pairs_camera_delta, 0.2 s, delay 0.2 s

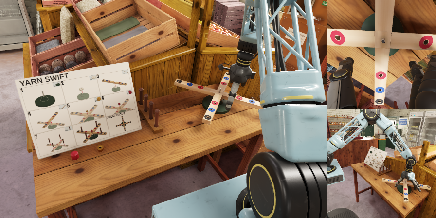R 343 -65 1122, -7 78 63, 41 -55 73, 152, tips 0 -91 177, 30 124 157, 0 90 179, -30 123 159. Base. Camera 705, 6 -78 -62

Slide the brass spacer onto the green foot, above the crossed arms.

position x=-1 y=-20 z=-21 rotation rx=-0.1 ry=+0.4 rz=+0.3 grip=-14 thumb thumb_x=+0 thumb_y=+11 thumb_z=+0 index index_x=+0 index_y=+1 index_z=+0 middle middle_x=+0 middle_y=-12 middle_z=+0 ring ring_x=+0 ring_y=+1 ring_z=-1 | base forward=+0 left=+0 turn_left=+0.0
